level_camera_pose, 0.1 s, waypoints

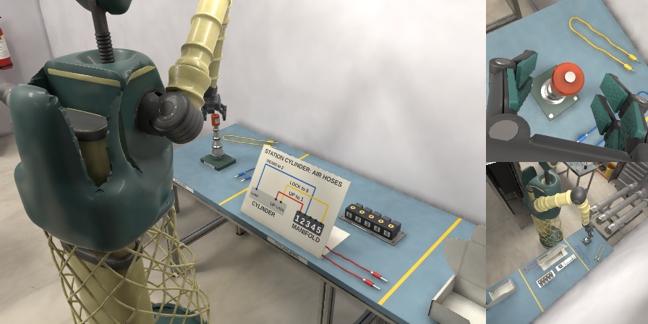R -160 831 1877, 5 81 59, 100 -1 -7, 79. Base. Camera 1099, -2 50 86, 100 3 0
R460708719505581559600499493079 B500500500

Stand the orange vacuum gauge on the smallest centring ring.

R459686710506580559600499492109 B500500501
